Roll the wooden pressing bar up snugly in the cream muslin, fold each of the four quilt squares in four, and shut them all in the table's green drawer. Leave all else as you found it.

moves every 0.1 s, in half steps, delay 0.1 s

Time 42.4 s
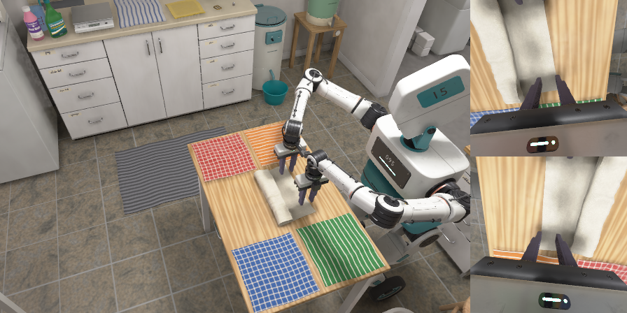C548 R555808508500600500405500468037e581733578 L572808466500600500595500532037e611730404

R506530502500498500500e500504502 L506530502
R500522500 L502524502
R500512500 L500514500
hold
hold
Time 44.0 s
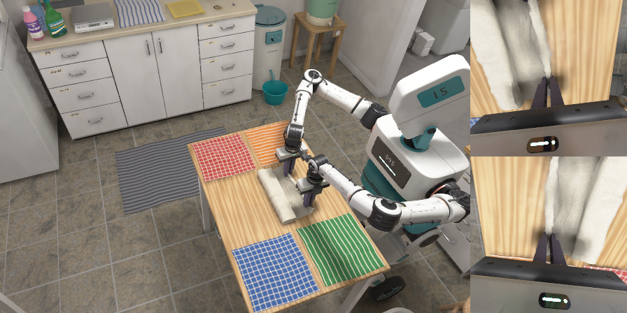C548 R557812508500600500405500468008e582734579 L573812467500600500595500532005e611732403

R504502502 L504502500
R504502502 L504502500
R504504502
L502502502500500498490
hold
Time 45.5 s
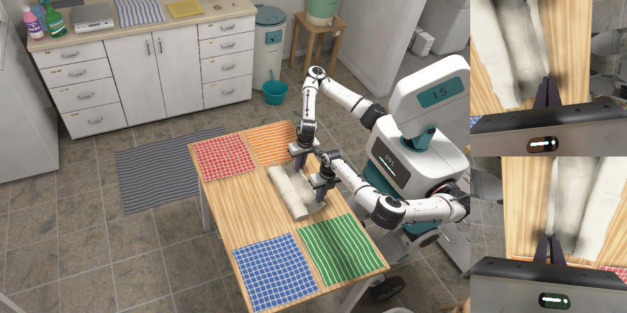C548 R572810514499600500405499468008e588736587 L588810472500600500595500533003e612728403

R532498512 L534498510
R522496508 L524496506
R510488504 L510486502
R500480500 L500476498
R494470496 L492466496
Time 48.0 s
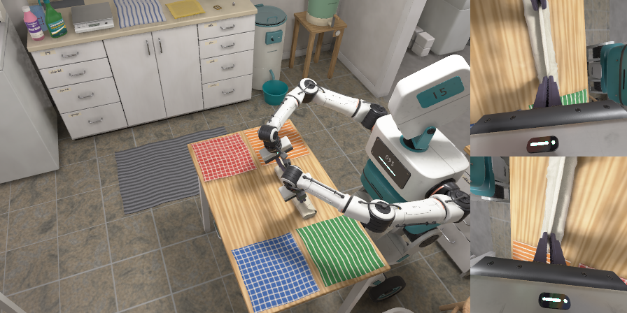C548 R551799505538592512413539470008e572732556 L564798462532591528587460530003e608740408

R488522498502500494500 L486532492504500496500
R494514498 L492518494502500498500
hold
R500500502
hold
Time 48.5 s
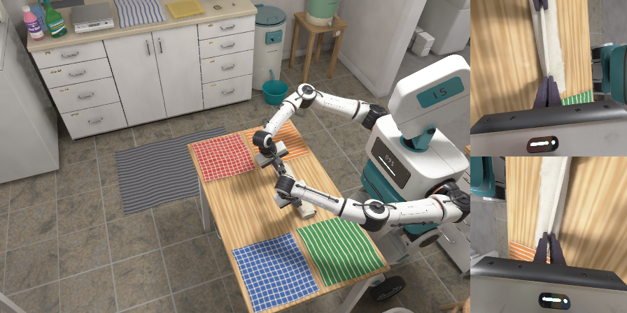C548 R550803505540591513414542471008e571735553 L562802461534589531586458529003e608744410

R498500502502500500505 L498502496498500500510
R496502500 L496502496498498500507
R496502500500500502515 L494504496500498502520
R494504498 L492504496
R492502496498500504507 L492506498502500504521
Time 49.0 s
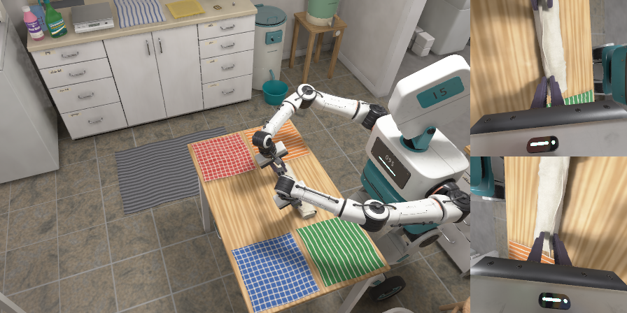C548 R549803505540591513414542471023e570735553 L560803460533589531586458529009e608744410

R492504496 L490506498502498506500
R492502496500500504500 L490504496
R490502496498500504500 L490502498500500504500
R488502496498500506500 L490502498500500506500
R486502496498500506500 L490502496500498508500
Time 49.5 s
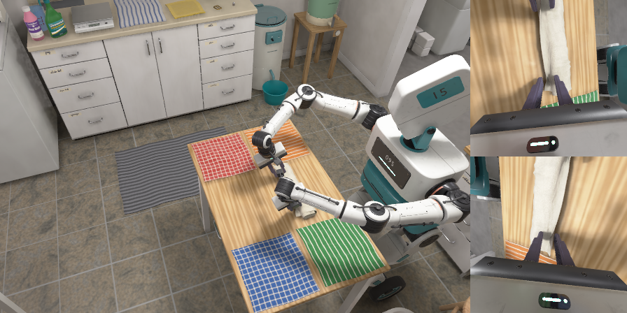C548 R546804504536593512412538471030e570735552 L558804460528590532588462529030e608745408

R486502494498498508500e502488498 L488500496498498508500
R484502494498500508500e502492500 L488500496498500508500
R484500494496500508500e502496504 L488500498498500508500
R482500496496500508500 L486502494498500510500
R482500494498500510500 L484500494498500510500
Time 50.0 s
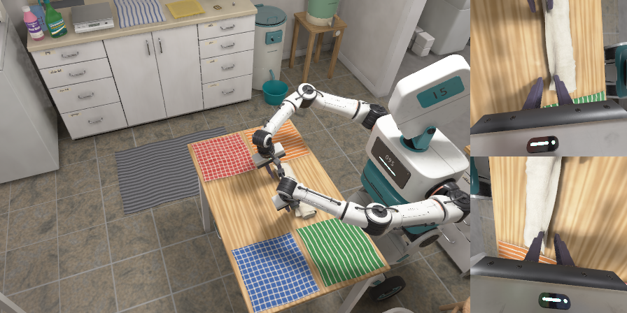C548 R542804502529595510410531469030e571733553 L555804459521593531590470531030e608743406

R480498492496500512500 L482498494496500510500
R478496492496500512503 L482496494496500512500
R484492496496500512500 L488492494496500512500
R494486498496500514512 L494486494494500514512e508476478
R500468500494500516500 L498468494490500516500e514460476
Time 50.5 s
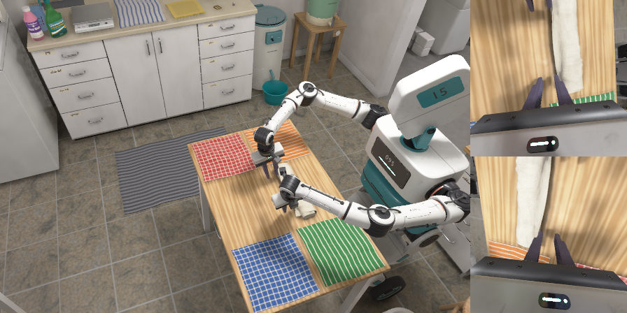C548 R538802501518598506407519468042e572732555 L551802457510596527593481532030e610740402

R502448502494500518508 L502448490488500516520e516450478
R504444502494500516500 L504444488490500514500
R506452502496500512500 L504452488492500510500
R504472500498500506500 L502472492494500506500
R500490500
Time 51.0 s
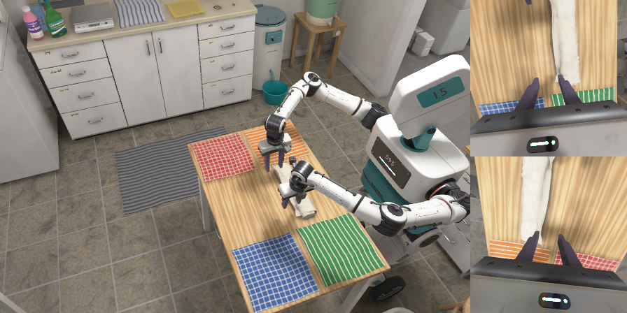C548 R539790501505600502405505468050e576726563 L552790454499598518594495533050e613730398

R500500500500500500500
R500502500
hold
hold
R518506504500500502507 L516506520494502498506
R538514510498500504515e514498532 L534512538488502498514
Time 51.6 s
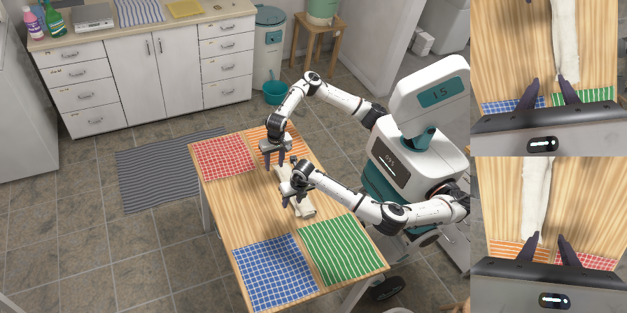C548 R539790501505600502405505468050e576726564 L552790454499598518594495533050e613730399

R550516516498500504500e520498542 L546516550482500500500
R554518514498500504520e520502542 L548518554480500500519
R550520512498500504500 L544522550484500500500
R542522512 L538522542488500500500
R530526508 L526524528492500500500
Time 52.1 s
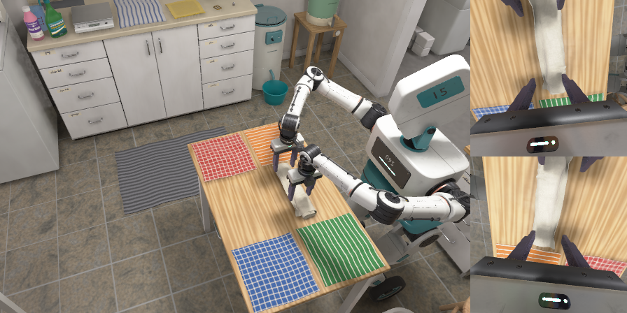C548 R552795505500600500405500468070e581727574 L564795468499600502595500533070e611727409

R516528506500500500500 L516528518
R508530504 L510530510e498506502
R506530500 L506530504
R502530500 L502530502
R500530500 L500530500
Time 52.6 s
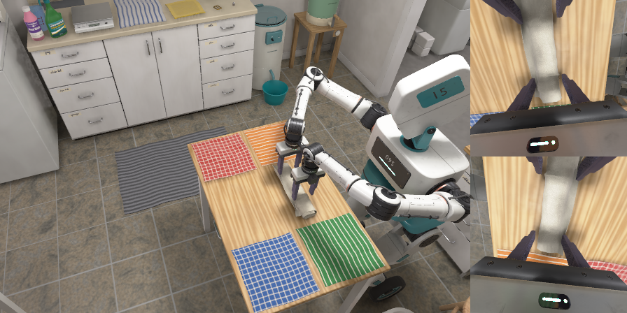C548 R556803506500600500405500468070e581730576 L567803471499600500595501532070e610729410

R500530500 L500530500
R502528500 L500528500
R500522500 L500524500
R498518500 L500518500
R500512500 L500510500
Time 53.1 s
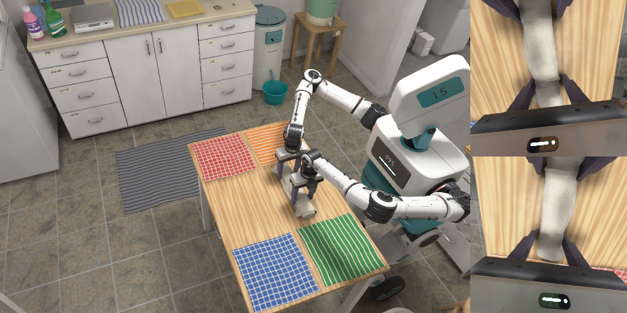C548 R556810506500600500405500468070e580733576 L567811471500600500595500532070e609733410

hold
hold
hold
R500500500500500500460 L500500500500500498460
hold
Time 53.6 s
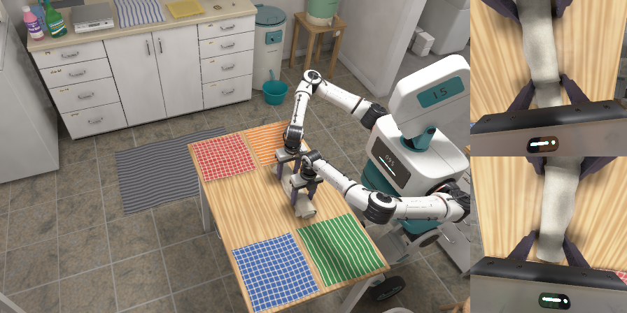C548 R556811506500600500405500468070e580733576 L567811471500600500595500532070e609733410

hold
hold
hold
hold
hold
hold
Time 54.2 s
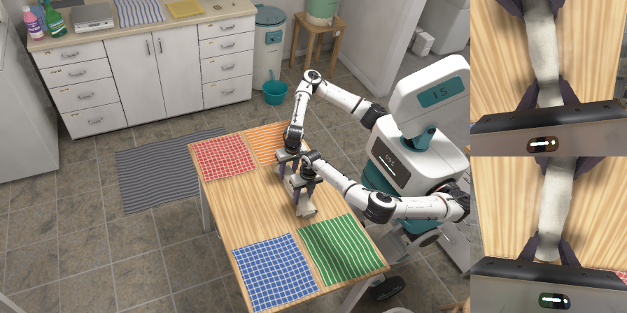C548 R556811506500600500405500468046e580733576 L567811471500600500595500532047e609733410

R500502502500500500526 L500502500500500500526
hold
hold
hold
hold
hold
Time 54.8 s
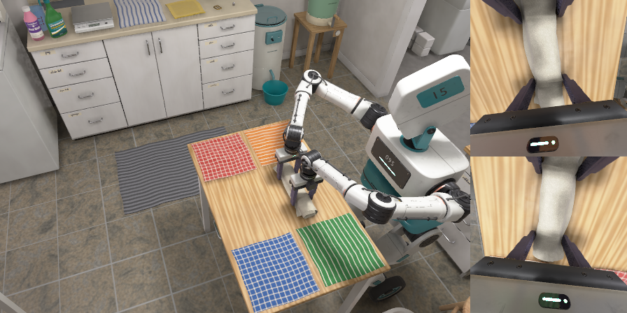C548 R556811506500600500405500468072e580733576 L567811471500600500595500532073e609733410

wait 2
R498490498 L500490500
R498480498 L498480500
R500472500e504484498 L498472500
R500470500 L500470500e506480500
R498468500 L500468498e506478500
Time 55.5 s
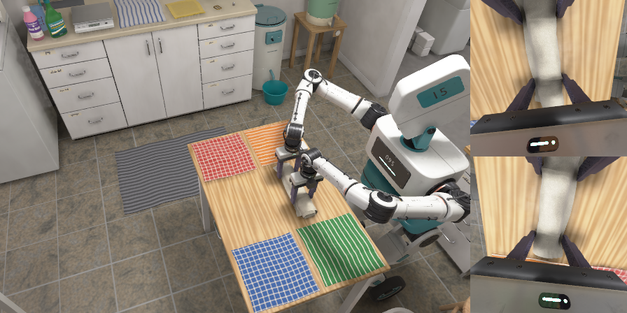C548 R555807506500600500405500468072e581731576 L567807471500600500595500532073e610730410

R500466498500500500497 L500466498500500500497
R508462492 L508462490
R518458482500500500492 L520458476500500500491
R530454472 L534454460
R538452464500500500496 L542452450500500500497
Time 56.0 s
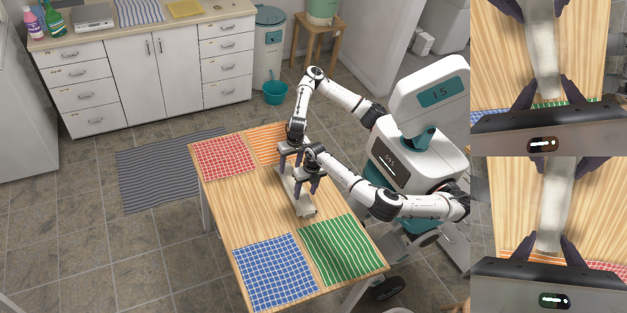C548 R558796503500600500405500468064e581726574 L570796468500600500595500532064e613724404

R536458464 L540456452e530468446
R530466470 L534466460e526474458
R518480484500500498500 L520482478e516488476
R506494494 L506494492
hold
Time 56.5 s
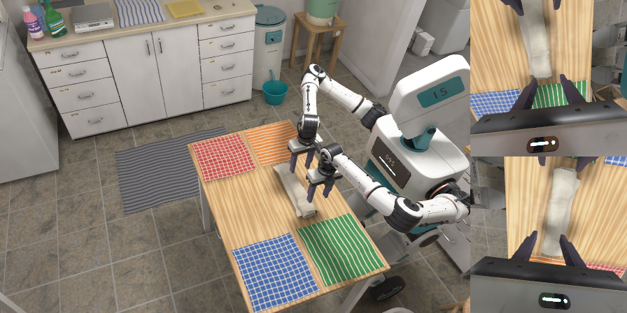C548 R566788496500600500405500468060e581722569 L578788458499600500595501532061e619719394

hold
R516504484500500500497 L518506482500500498497
R534508466500500500494e492486470 L536510464500500498494
R546510454e490482460 L546510450500500500500
R550510448500500500490e488482454 L552510444500500500490
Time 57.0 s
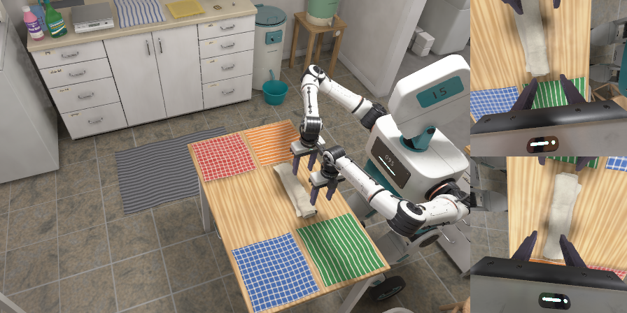C548 R570789491500600500405500468055e579720564 L583789453500600500595500533061e622719387

R556512444e488484446 L556512438
R558512440500500500496e488484440 L560512434500500500496
R562514438e490486434 L564514432
R564514436498500500496e492486428 L566514432500500498496
R564514436e496488424 L566516430
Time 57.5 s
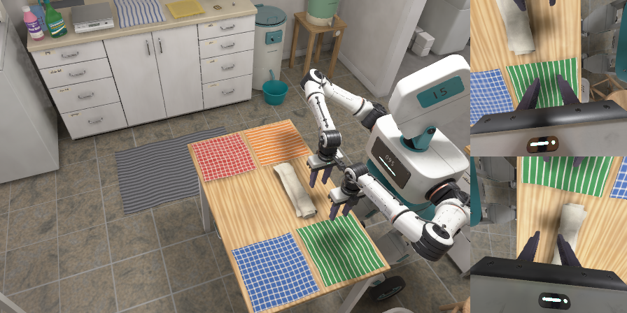C548 R586792475500600500405500468042e576715547 L599792435499600500595501532042e637721367

R562516438500500498497e500488422 L564516430498500498497
R562518440 L562518434
R558518442 L560518438
R554518446498500500500 L556520442
R550520450498500500497 L552520448500500498497
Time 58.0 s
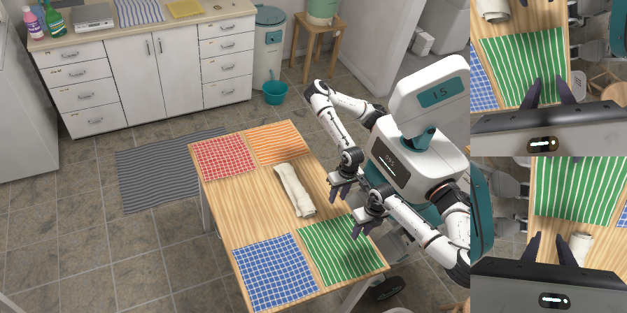C548 R603797459500600501405500468039e577713525 L616797418499600500595501532039e658728352

R544522458e512500442 L544522456e568522474
R538524466e512502450 L538524462
R532530470e510508456 L534530470
R528538474e508514458 L530538476
R520540482 L520540482
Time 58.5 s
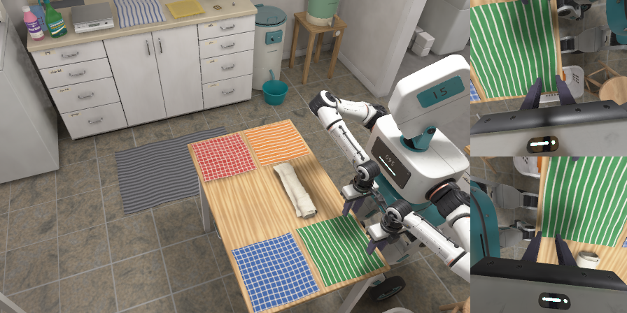C548 R613804449500600500405500468036e580715511 L627804407500600500595500532036e674736347

R512536490 L510536490
R504530496 L504530496
R502522500 L502522498
R500512500 L500512500
L500504500
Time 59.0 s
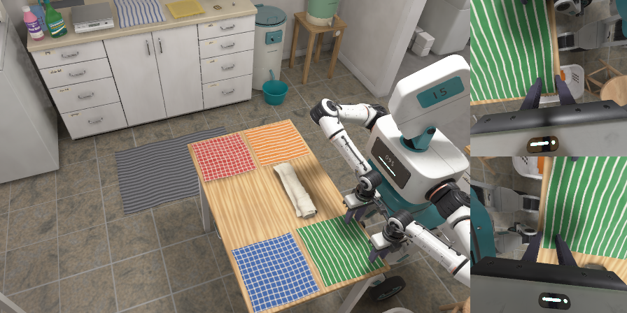C548 R616812447500600500405500468036e580718507 L630812405500600500595500532036e676739346

hold
R500502500
R500502500500500500494 L500502500500500500494
R498502500 L498502500
R498502500500500500488 L498502500500500500488
R496502500 L496502498
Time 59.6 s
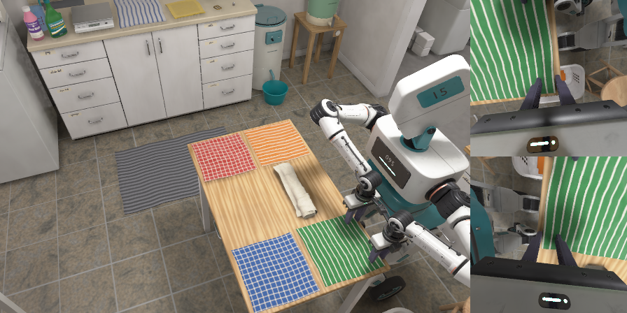C548 R616812447500600500405500468024e580718507 L629812405500600500595500532036e676739346

R498502500500500500494 L496502498500500500482
R496502500 L498502500
R498502500500500500494 L498502500500500498494
R496502500
R496502500502500498496 L498502500500500500496
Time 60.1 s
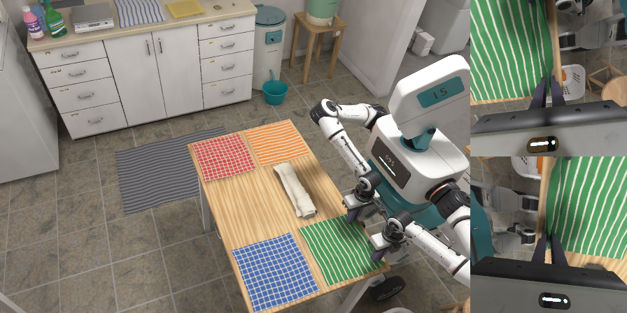C548 R615812446500600499405499468012e580718508 L629812405500600500595500532012e675739346

L496502498
R498502498500500500495 L496502498500500500495
R496502498 L496502498
hold
R496502500 L496502500
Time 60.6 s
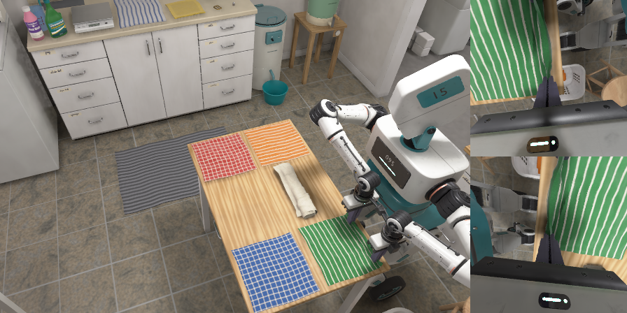C548 R614812446500600500405500468002e580719508 L628812404500600500595500532002e675739346

L496502498
hold
R498502500
L498502500
hold
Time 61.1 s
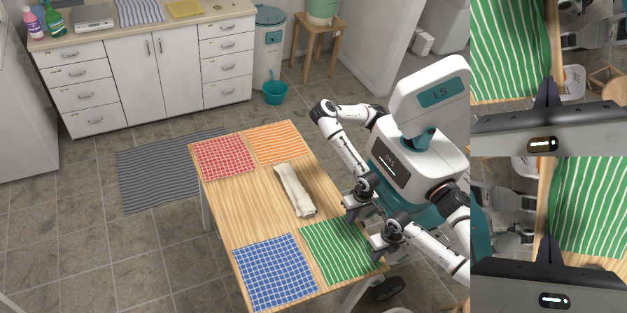C548 R614812446500600500405500468002e580719508 L628812404500600500595500532002e675739346

hold
R502490500 L502490500
R504476502 L504476500
R506466502 L506466502
R506464502e508478508 L506464504
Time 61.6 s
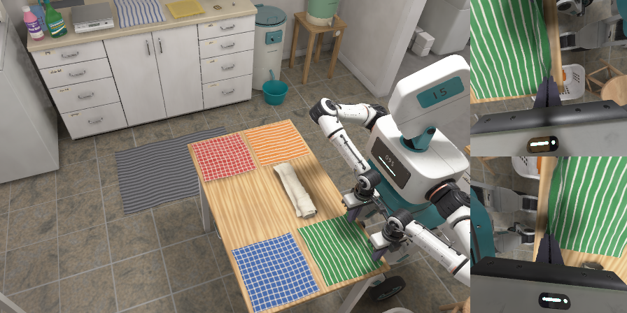C548 R615808446500600500405500468002e580717509 L628808405500600500595501532002e676738346

R504462502 L506462502
R504460500 L506460502
R504460502 L504460502
R504460502 L502462500
R502460502 L502460500
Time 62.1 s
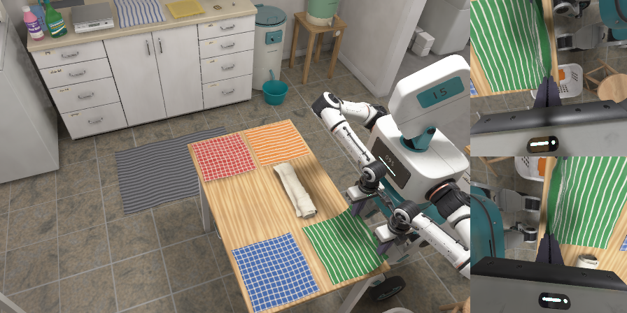C548 R616797447500600500405500468002e582712512 L630797405500600500595500532002e677734347

R502460500 L502460500e506480502
R500460500 L502460500
R500462502 L502462500
R502468502e508484508 L502468500
R502476502e508486504 L502476500
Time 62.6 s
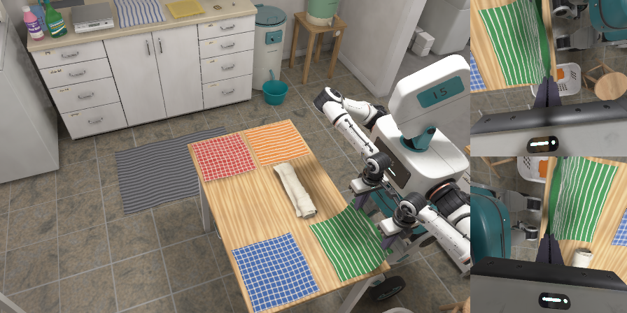C548 R616787447500600500405500468002e583708514 L630787405500600500595500532002e678730348

R500486500e504492502 L500486498
L500496498
hold
hold
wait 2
R502484502 L500484500
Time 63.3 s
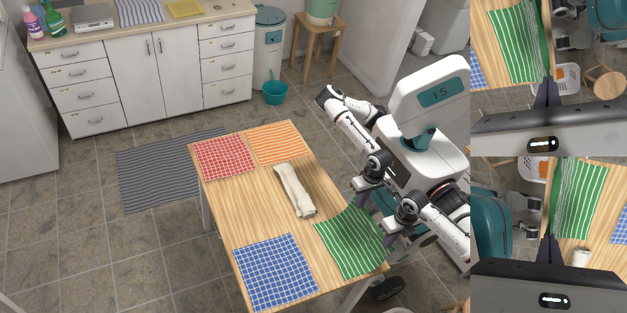C548 R616785447500600500405500468002e584707514 L630785405500600500595500532002e678729348

R502466502 L502466500
R502456502 L502456500
R500458500 L502458500
R500472500 L502472500
L498490500500500498500
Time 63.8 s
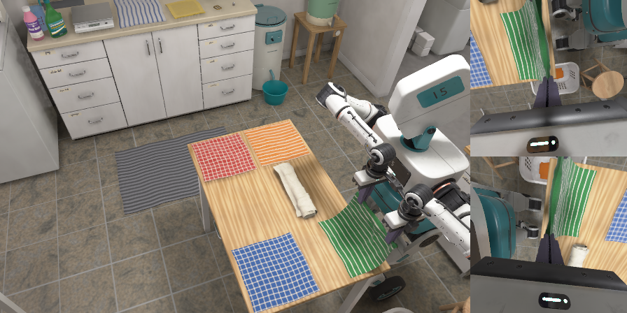C548 R616776447500600500405500468002e585704516 L631776405500600500595501532002e677726349

R496512498502500496500 L496512498502500496500
R492530498504500492500 L492530496502500494500
R488542496504500490500e484524496 L488540496504500490500
R486544496504500490500 L486542496504500488500
R484538496504500488500 L484538494504500488500
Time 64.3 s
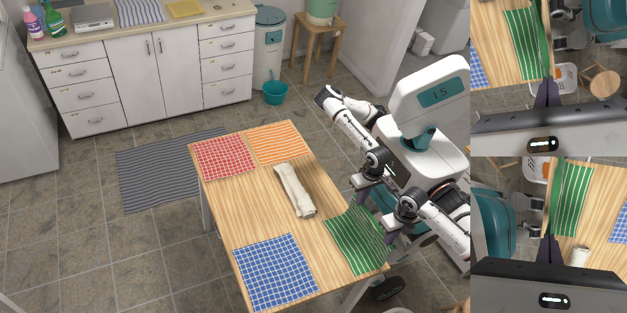C548 R615782447506600502405506468002e582710514 L629782405506600502594493532002e674729348

R482532494504500484500 L482532492504500486500
R478528492506500480500 L478528492506500480500e466502506
R474528492508500476500 L474528492508500478500e462500508
R474528492508500476500 L474528490508500476500
R476528492508500476500 L476528490508500476500
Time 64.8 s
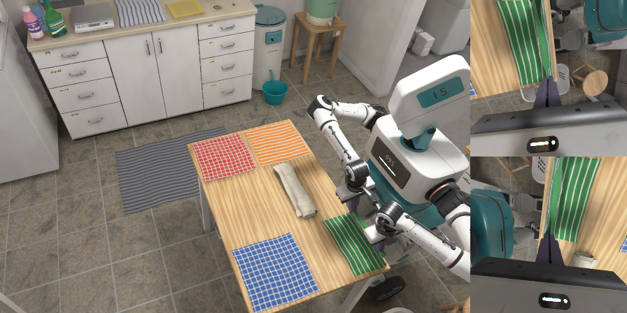C548 R609790445524597508408526469002e576722512 L623791403524597508592475531002e664731350

R476530492510500476500 L476530492508500476500
R476532492510500476500 L476532492508500476500
R478532494508500478500 L478530492506500478500
R484526496506500482500 L484526494506500482500
R490514498502500490500 L492514498
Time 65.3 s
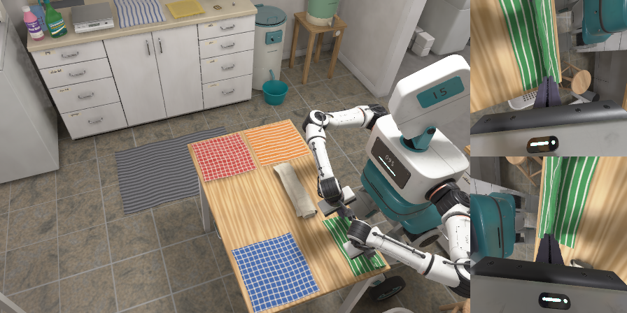C548 R603799443545588515417548472002e575736507 L617799400545588516583452529002e651735354

L498504498500500498500
hold
hold
R500500500
R500502500
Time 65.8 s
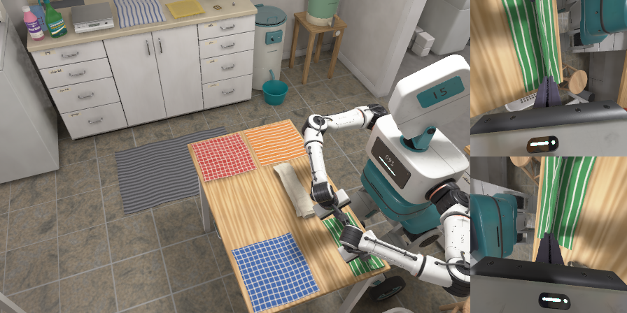C548 R602800442548587516418550472002e574737507 L616800400547587516582450528002e651736354

R496508498502500496500 L494508498502500496500
R490516498504500494500 L490516496502500492500
R484522496504500492500e504520484 L486522494502502490500
R484524496504500490500e506520482 L484524494502502490500
R484524494504500490500 L484524494504500490500
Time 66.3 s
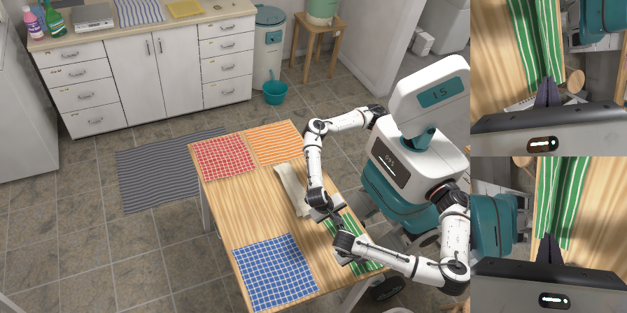C548 R599804441553583518421556474002e575741503 L613804399553583518579444527002e645738356

R484524494502500490500 L486524494504500492500
R488520496502498492500 L488520496502500494500
R490516498502500494500 L490516498500500494500
R494510500502500498500 L494510498500500496500
hold
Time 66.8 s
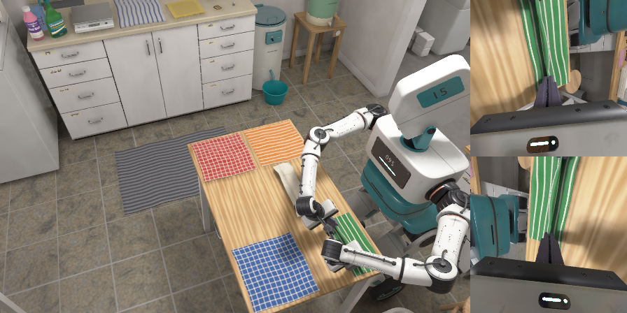C548 R596809440559579520426562475002e577747499 L610809398558579520575438525002e640742359

hold
hold
R498498500500500500510 L498498498500500500510
R496496498500500500515 L496496498500500500515
R494496498 L496496498
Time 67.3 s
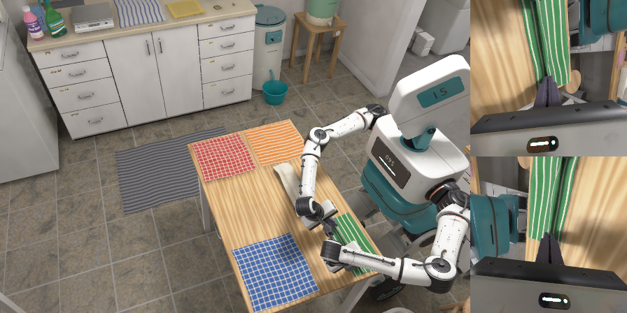C548 R596808440558579520425562475002e577747499 L610809398558579520575439526002e640742359

R494498498500500500516 L494496498500500500516
R492498496 L492498498
R490500496 L488500496
R484502494 L484502494
R478504492 L478502492
